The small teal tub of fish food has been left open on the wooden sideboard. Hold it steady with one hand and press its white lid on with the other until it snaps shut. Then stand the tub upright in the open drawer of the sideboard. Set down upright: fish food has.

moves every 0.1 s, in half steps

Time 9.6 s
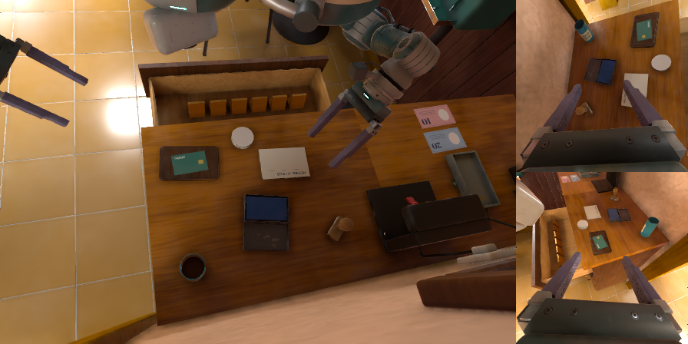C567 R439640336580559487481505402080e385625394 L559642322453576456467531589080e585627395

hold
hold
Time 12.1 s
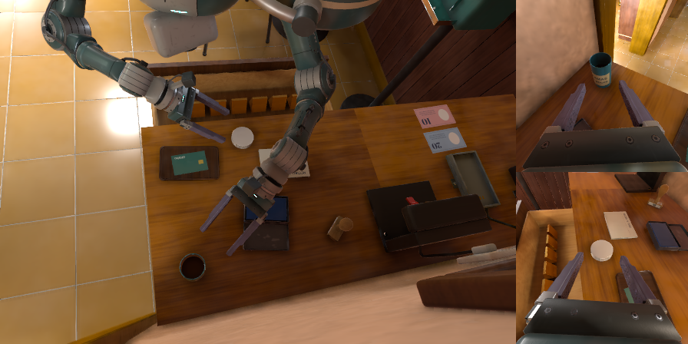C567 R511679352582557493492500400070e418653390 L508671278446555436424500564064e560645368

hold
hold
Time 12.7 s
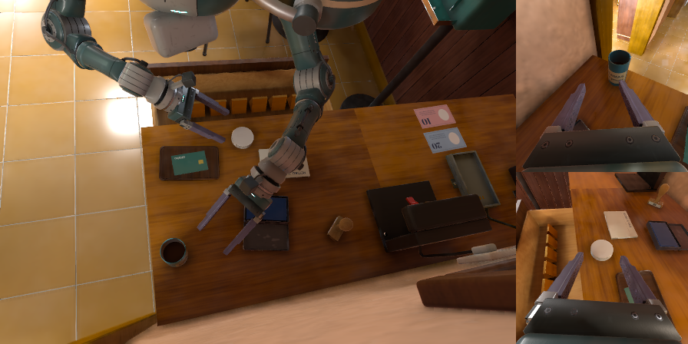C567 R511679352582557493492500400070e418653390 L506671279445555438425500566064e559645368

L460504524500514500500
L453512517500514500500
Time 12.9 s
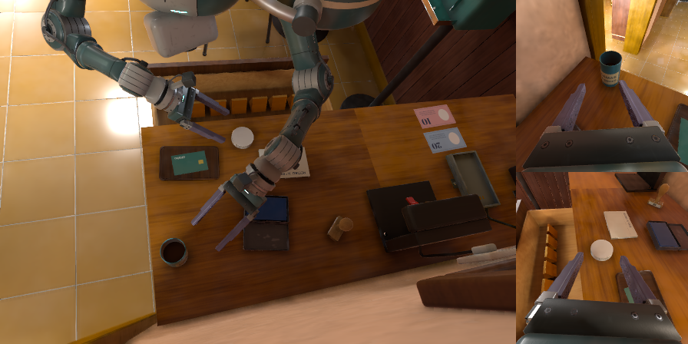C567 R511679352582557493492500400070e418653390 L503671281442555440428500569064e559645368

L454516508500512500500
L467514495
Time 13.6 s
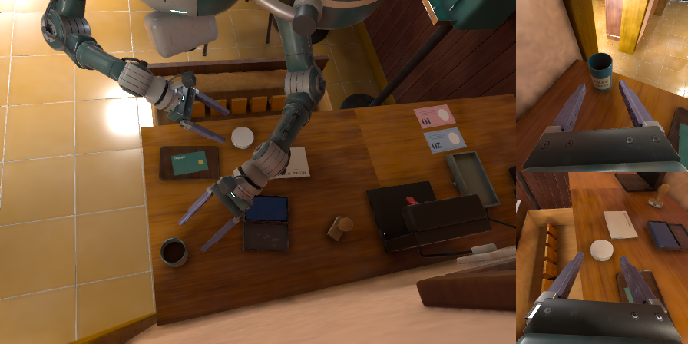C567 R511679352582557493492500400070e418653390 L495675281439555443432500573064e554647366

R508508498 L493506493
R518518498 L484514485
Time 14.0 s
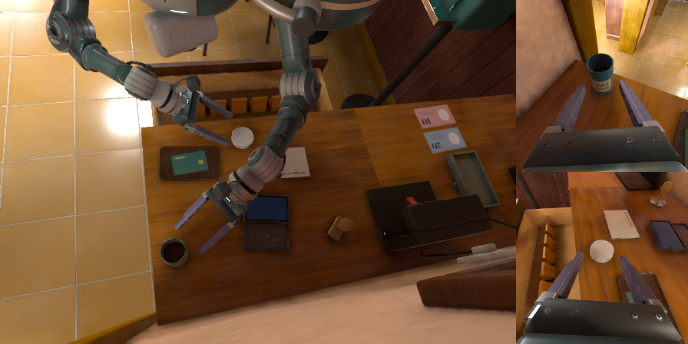C567 R514682352582557493492500400070e421653390 L492677278439555443432500573064e550647364

R548534496 L466530468
R541530496 L469526470
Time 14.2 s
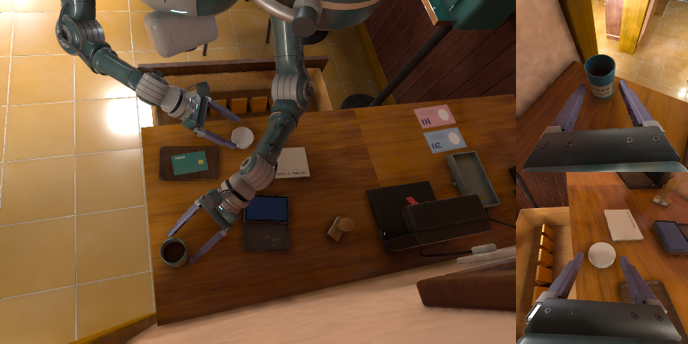C567 R520686351582557493492500400070e426654389 L489680275439555443432500573064e545646361

R531524497 L475522476
R524518497 L482518483500500500500
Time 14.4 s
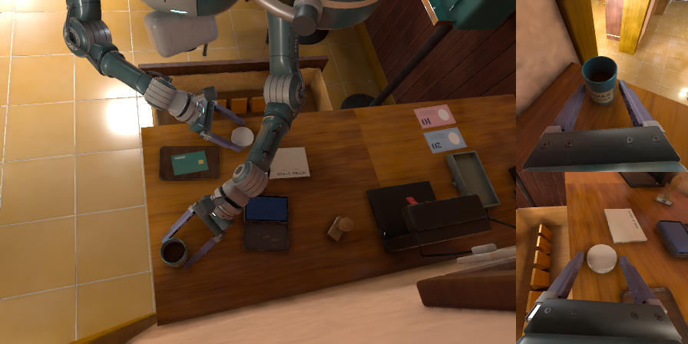C567 R523689351582557493492500400070e430654389 L486683272439555443432500573064e541645359

R514508500 L489510491
R504502501
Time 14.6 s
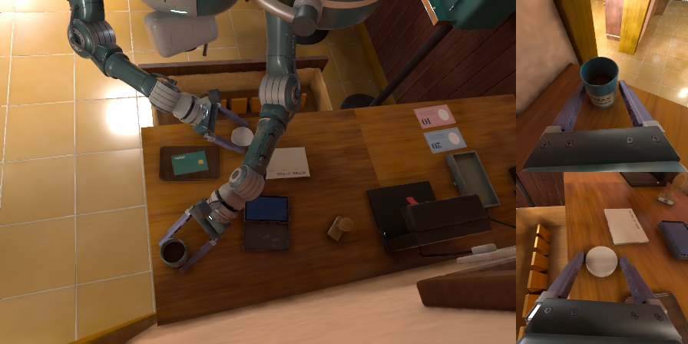C567 R525690351582557493492500400070e431654389 L485684271439555443432500573064e538644358

hold
hold
hold
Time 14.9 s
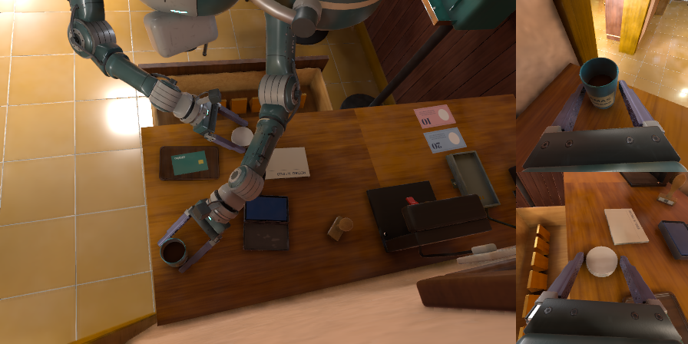C567 R525690351582557493492500400070e431654389 L485684271439555443432500573064e538644357

R500500500500500500496 L502500501500500500496
hold
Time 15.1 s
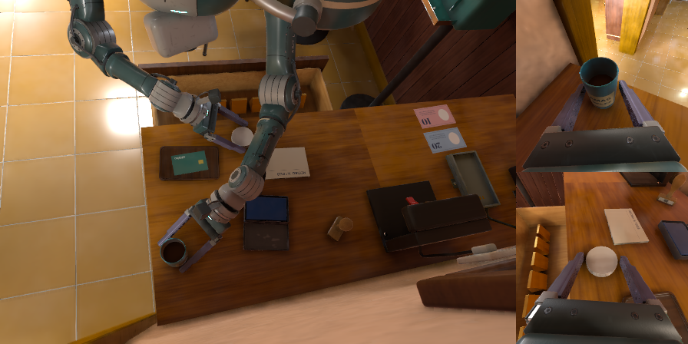C567 R525690351582557493492500400070e431654389 L485684271439555443432500573064e538644358

hold
hold
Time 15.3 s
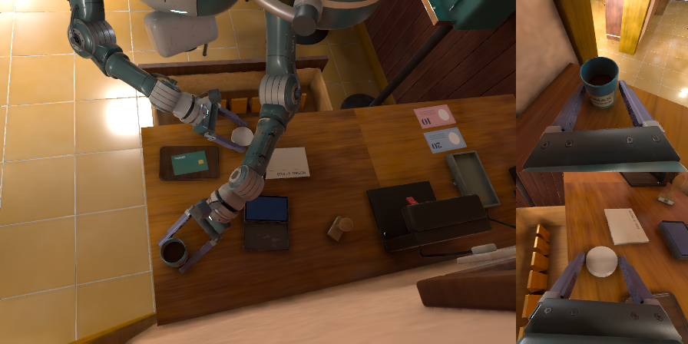C567 R525690351582557493492500400066e431654389 L485684271439555443432500573064e538644358

R500500500500500500496
L500500500500500500496
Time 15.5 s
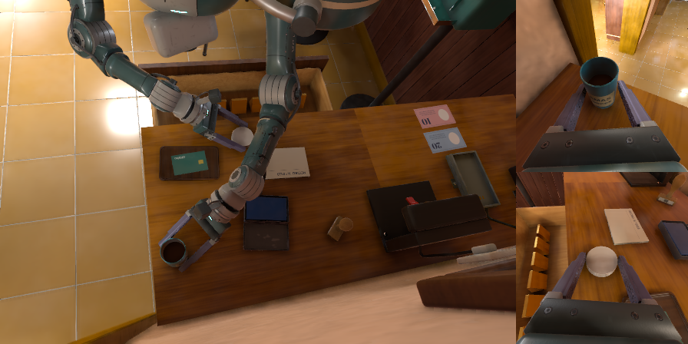C567 R525690351582557493492500400062e431654389 L485684271439555443432500573057e539644358

R500500500500500500496
L498500499500500500496
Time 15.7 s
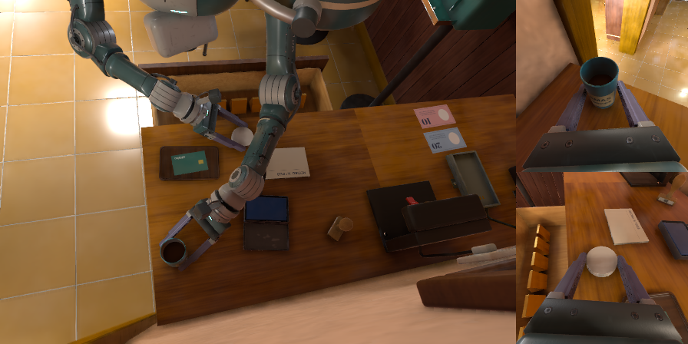C567 R525690351582557493492500400059e431654389 L485684271439555443432500573053e539644358

R500500500500500500496
L500500500500500500496
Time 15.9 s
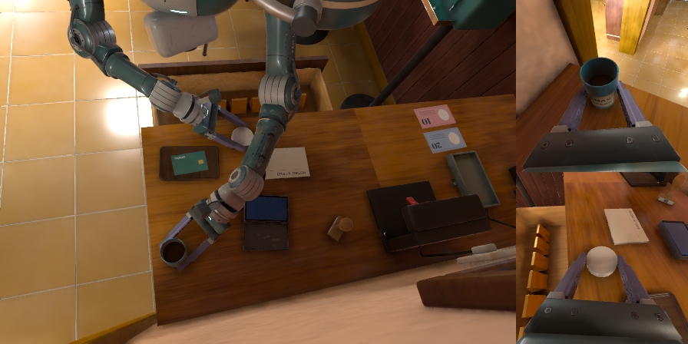C567 R525690351582557493492500400059e431654389 L485684271439555443432500573051e538644357

R500500500500500500496
L500500500500500500496
R500498500500500500505
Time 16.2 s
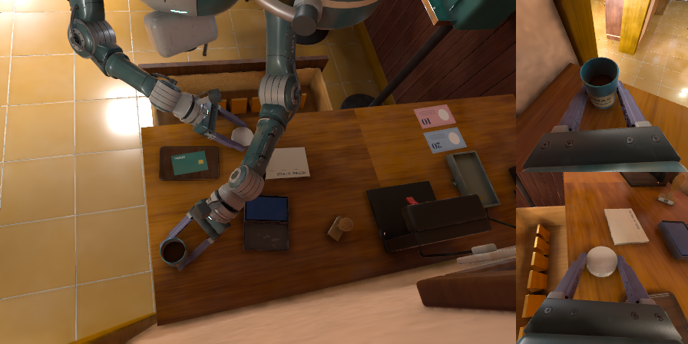C567 R525690351582557493492500400059e431654389 L485684271439555443432500573051e538644358

R500490500 L502490501500500500505
R497476498 L504480508500502500500
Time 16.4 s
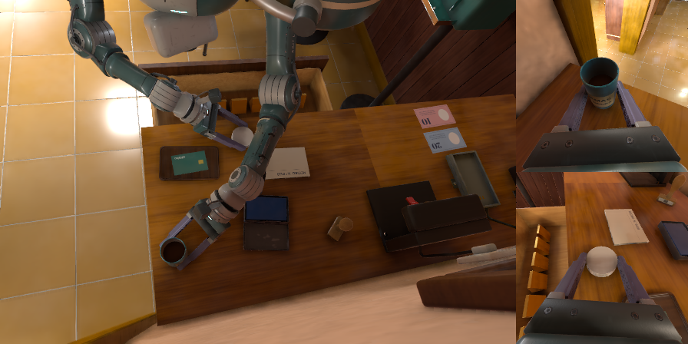C567 R525689351582557493492500400059e431654389 L485683271439555443432500573051e539644358

R486454488499506497500 L513476530500508500500
R469436477501512496500 L522476558500514500500
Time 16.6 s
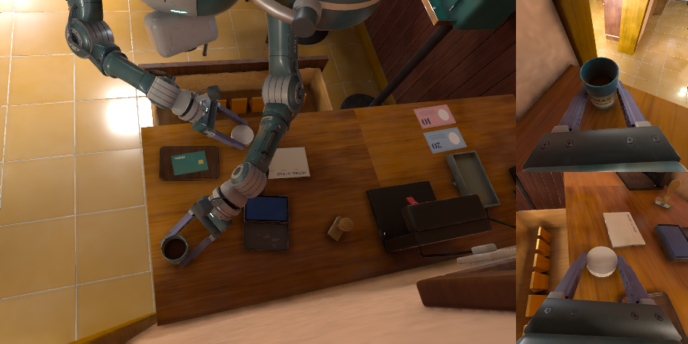C567 R524685350582556492490500400058e430654388 L486681273438555444433500575051e542645359

R446434462500522493500 L528486581500520500500e576516545
R426438449498528489500 L530494592499522502500e578510552
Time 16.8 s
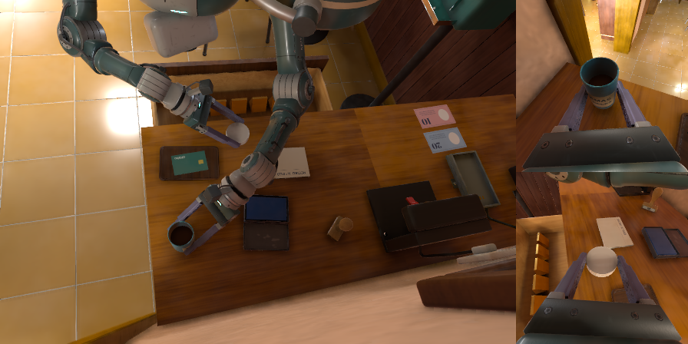C567 R519678346582555486483500401058e425653388 L489679281435555448438501578051e549647364

R417446438496534488500 L532500596501524503500
R415450432496534488500e453502524 L534500594502524501500
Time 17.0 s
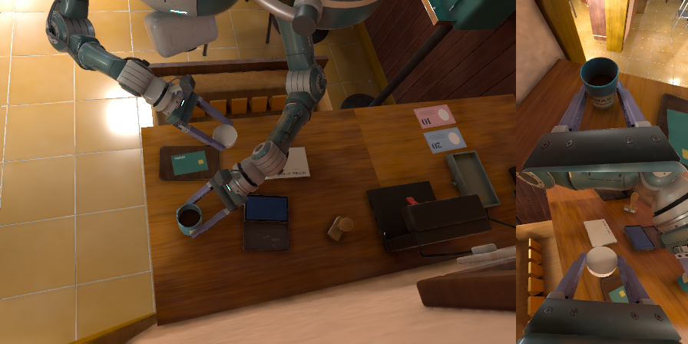C567 R512673342583552479475500403058e419653390 L491679289432555452443500582051e557648369

R417456426496536488500 L531506580500522500500
R419460423495536489500 L525514567500518500500
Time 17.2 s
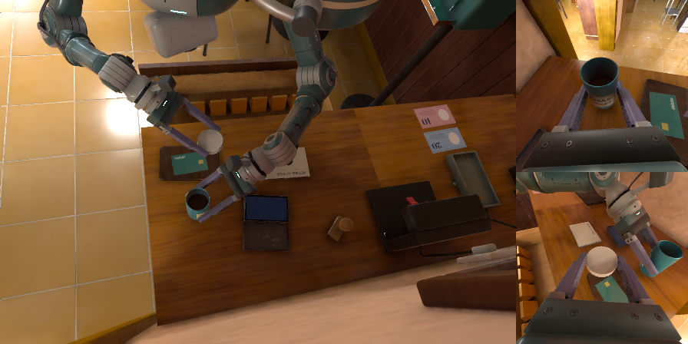C567 R501667333581547465460500408058e415653392 L496680300427555459451500587051e563647374

R434466418494534491500 L514522540
R453474416494530491500 L507524519500504500500
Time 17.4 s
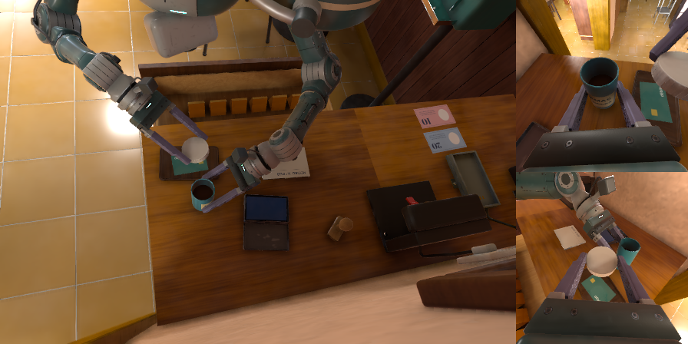C567 R494664325578544455450500414058e413653393 L497682305426555462454500589051e565647378

R484486420496522492500 L502518504
R513498434498514496500
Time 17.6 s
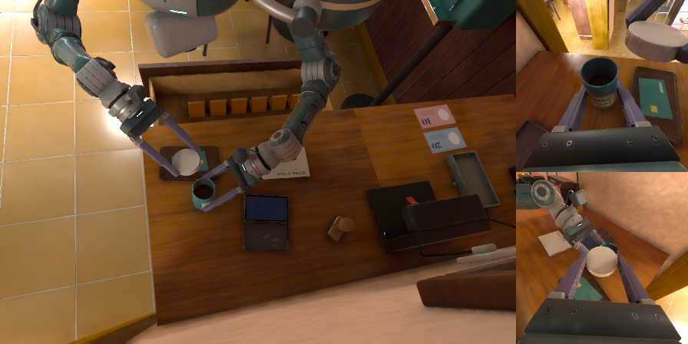C567 R491662316575541448443500418058e414652391 L497684305425555462455500589051e565648378

R534506448498508499500 L501502498
R543512461
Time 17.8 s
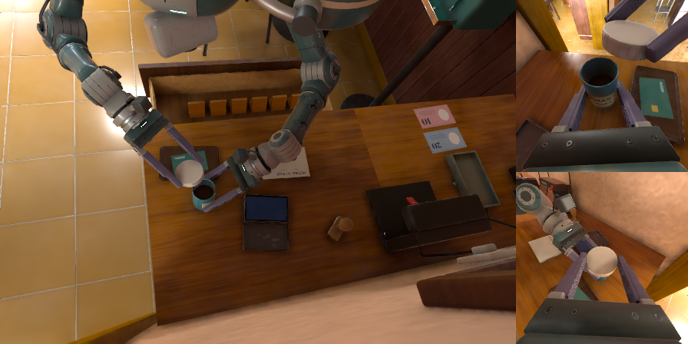C567 R494662311573540445440501420058e419651387 L498684305426555462455500589051e565648378

R538512472
R527508482
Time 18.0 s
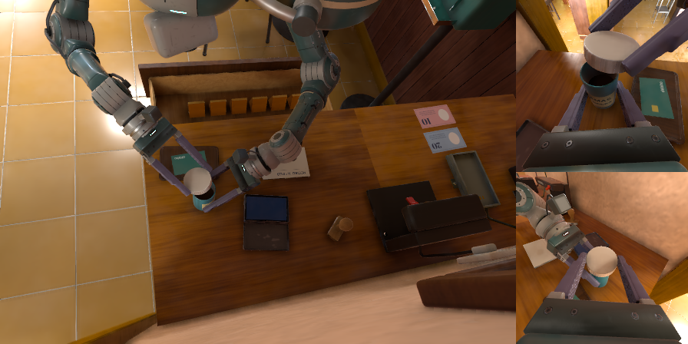C567 R498664307573540445440500420058e423651385 L498684305426555462455500589051e565648378

R513504492
R504502498
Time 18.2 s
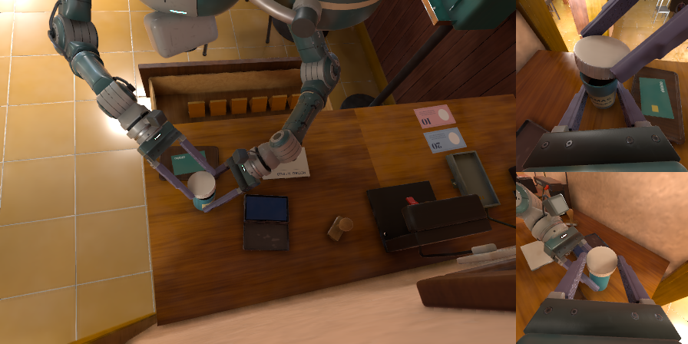C567 R500664306573540445440500420058e425650384 L498684305426555462455500589051e565648378

hold
hold
R502502501500500500504
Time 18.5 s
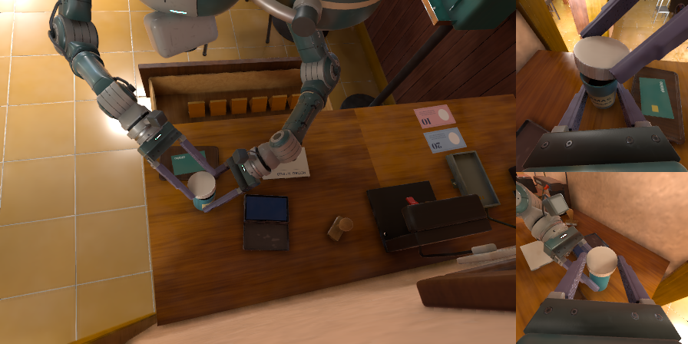C567 R500664306573540445440500420058e425650384 L498684305426555462455500589051e565648378

R501508498
R501512498501500498500
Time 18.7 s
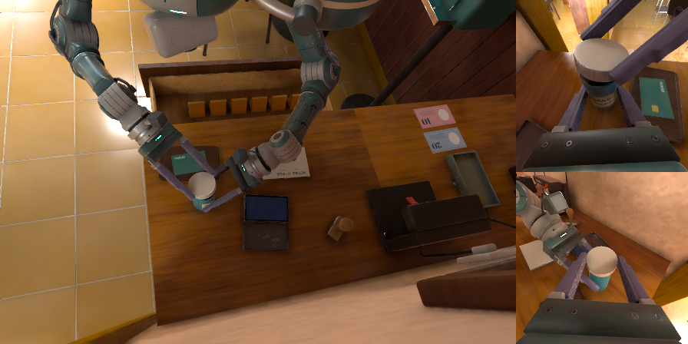C567 R500665306573540445440500420058e425650384 L498684305426555462455500589051e565648378

R500512500
R502510501
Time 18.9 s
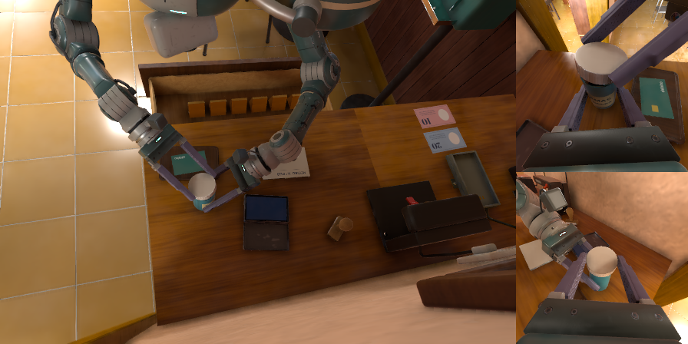C567 R500666306573540445440501420058e425650384 L498684305426555462455500589051e565648378

R504508498
R506504494
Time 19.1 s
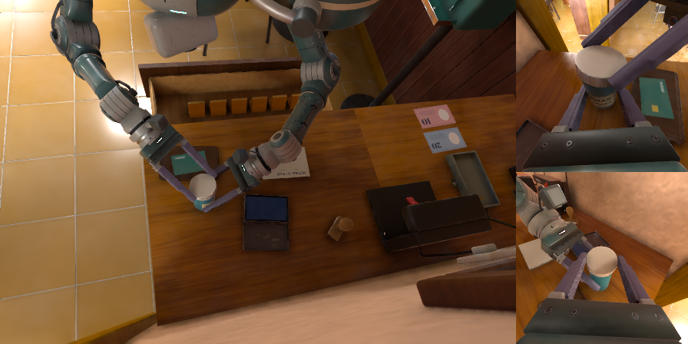C567 R501667306573540445440501420058e425651384 L498684305426555462455500589051e565648378

R506502494
R505502496
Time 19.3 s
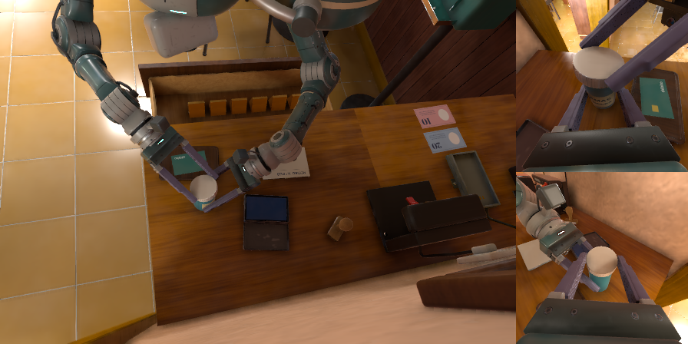C567 R501667305573540445440501420058e426650384 L498684305426555462455500589051e565648378

R504504498502500504500 L499500502
R504506498504500508500
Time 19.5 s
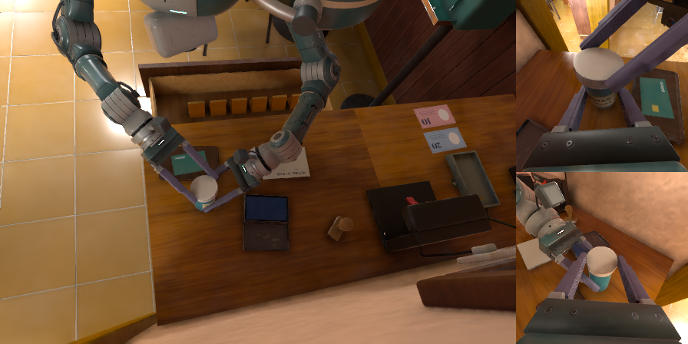C567 R501668305573541445440501420058e426650383 L498684305426555462455500589051e565648378

R501508498509500511500
R501508498512500515500
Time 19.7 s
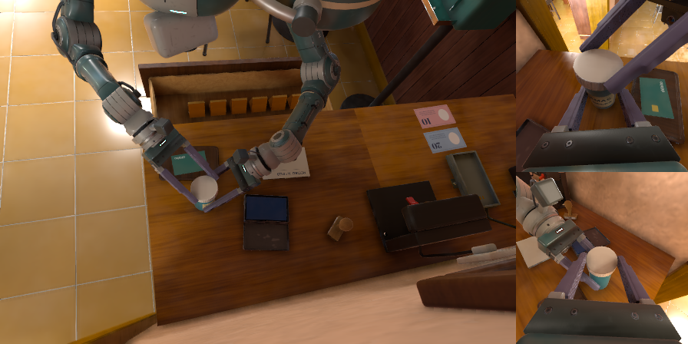C567 R501668305571547447440501420058e427649382 L498684305426555462455500589051e565648378

R500510500512500515500
R500508500510500514500
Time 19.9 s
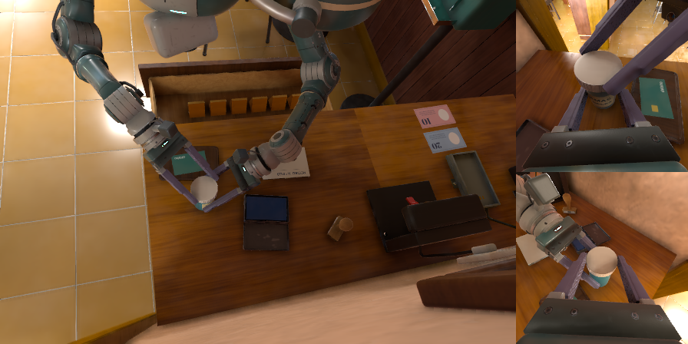C567 R501669305569552449440501420058e428647380 L498684305426555462455500589051e565648378

R499506502508500510500
hold
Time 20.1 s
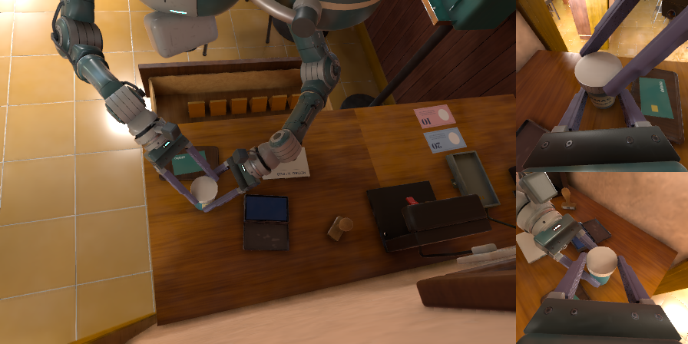C567 R501670305567556451440501420058e429646379 L498684305426555462455500589051e565648378

hold
hold
R498504499
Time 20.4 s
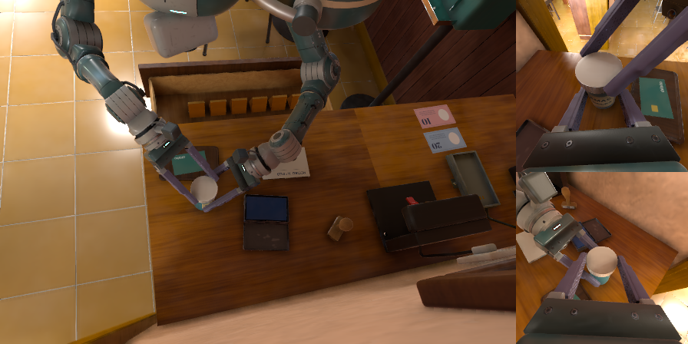C567 R501670305566557451440501420058e429646379 L498684305426555462455500589051e565648378

R498510499
R499514502
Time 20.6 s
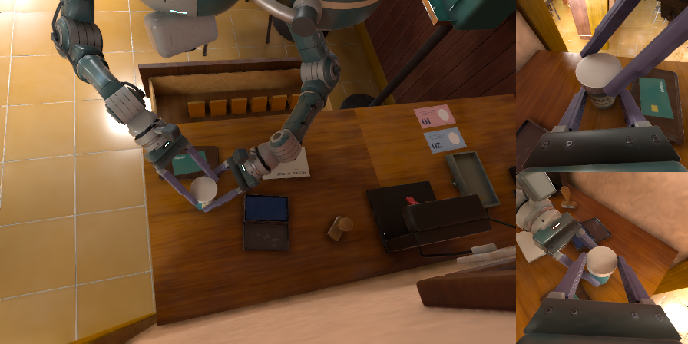C567 R501671305566556451440501420058e429646379 L498684305426555462455500589051e565648378

R499516502
R498520503
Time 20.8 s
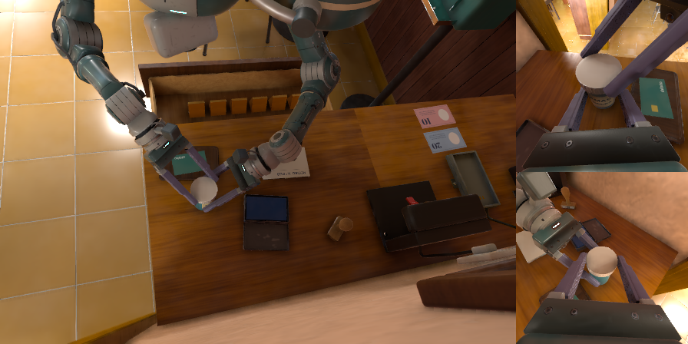C567 R501671305567556450440501420058e429646379 L498684305426555463455500589051e565648378

R496524502502500501500
R496526502
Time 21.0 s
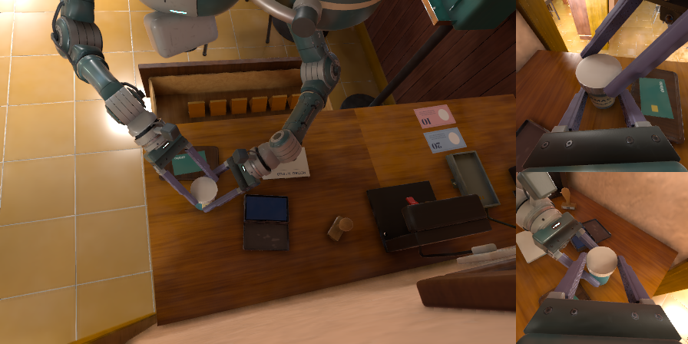C567 R501671305567555450440501420058e428647379 L498684305425555463455500589051e565648378

R496526502
hold
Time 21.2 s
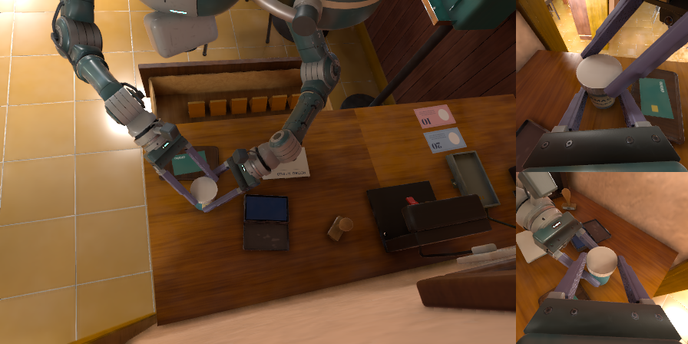C567 R501671305568554450440501420058e428647380 L498684305425555462455500589051e565648378

hold
R497516501
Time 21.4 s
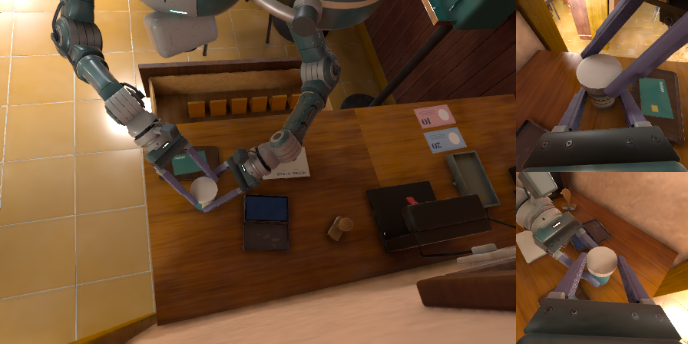C567 R501671305568554450440501420058e428647380 L498684305425555462455500589051e565648378

R499508502
R500502500
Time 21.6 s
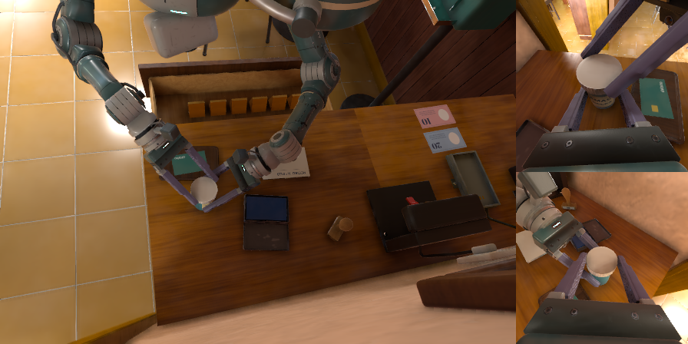C567 R501671305567555450440501420058e428647379 L498684305425555463455500589051e565648378

R500498500
hold
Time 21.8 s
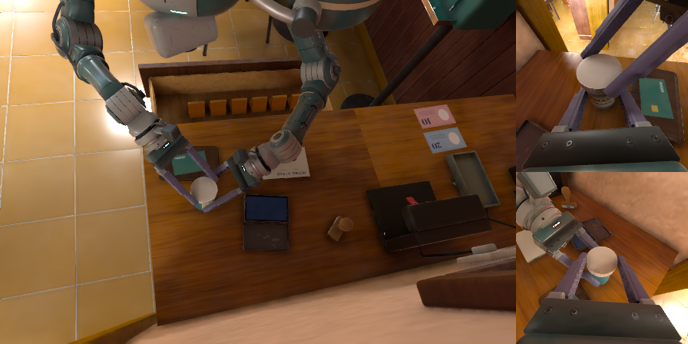C567 R501671305567556451440501420058e429646379 L498684305425555463455499589051e565648378

hold
hold
hold
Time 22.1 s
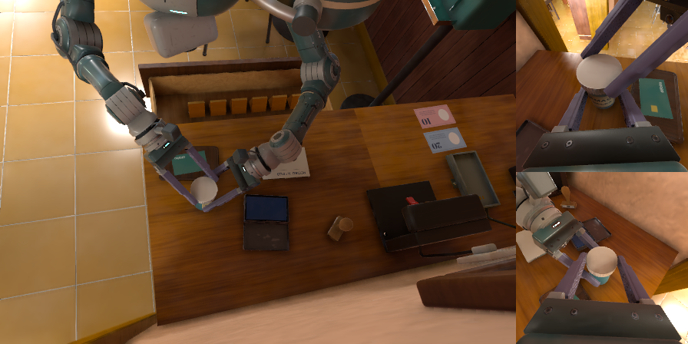C567 R501671305567556451440501420058e429646379 L498684305425555463455500589051e565648378

L500502500498500499513
hold
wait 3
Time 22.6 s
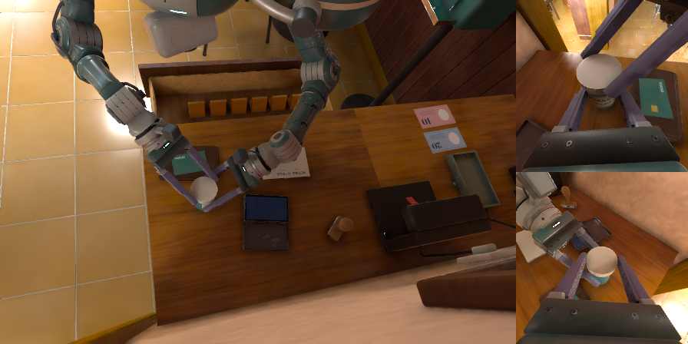C567 R501671305567556451440501420058e429646379 L498684305425555463455500589051e565648378

hold
hold
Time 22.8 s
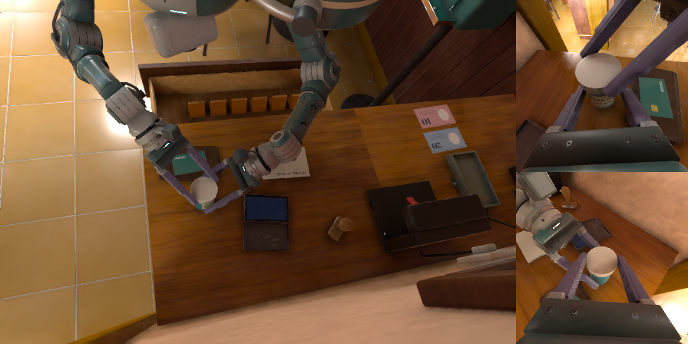C567 R501671305567556451440501420058e429646379 L498684305425555463455500589061e565648378

hold
L504496501
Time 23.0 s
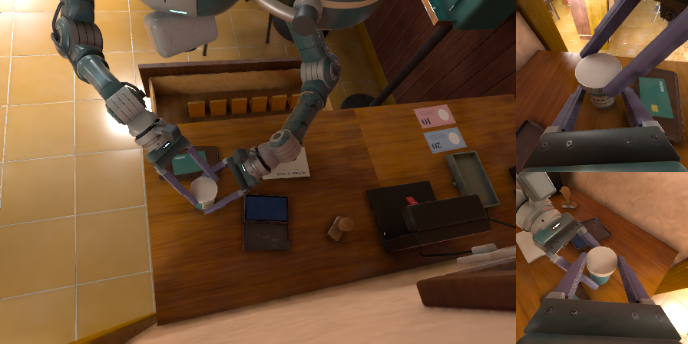C567 R501671305566556451440501420058e429646379 L498684305426555462455500589064e565648378

L513490506
L532480517
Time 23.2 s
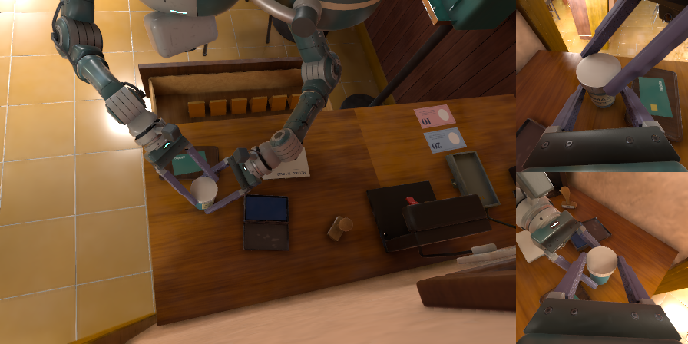C567 R501671305566556451440501420058e429646379 L498683306426555462455500589064e566647379

L552468530
R500498500 L566472549502498501500
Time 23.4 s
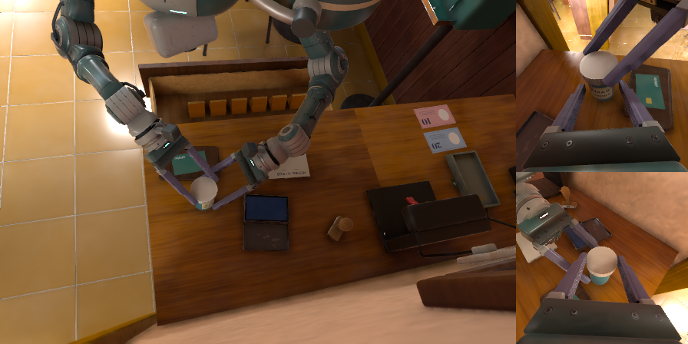C567 R501671305566556451440501420058e429646379 L504680309426555462455500589064e571645382

R500496500 L570486568502496501500
R498484503 L563500575500496500500
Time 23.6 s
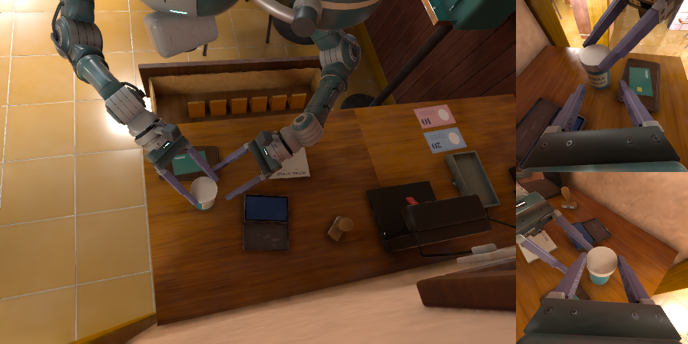C567 R501670305567556451440501420058e429646379 L509678313426555462454500589064e577640389

R497464508500498500500 L547508567500496500500
R490454527500492500500 L531510547
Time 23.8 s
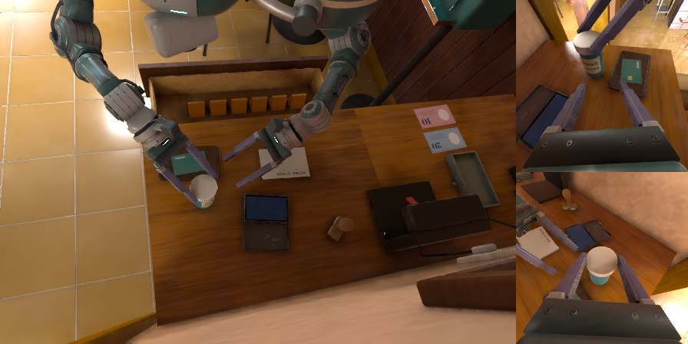C567 R501668306567556451440501420058e428645378 L515679321427555461453500588064e581637397

R476458561500480500500 L518508527500498500500
R464474591500470500500 L507506512
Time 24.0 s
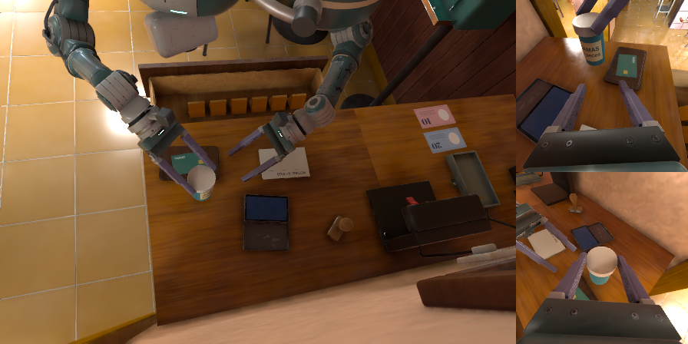C567 R499662311569556455445501417058e423645379 L518680326427555460452500588064e582636401

R458488607500466500500
R458498611500464500500
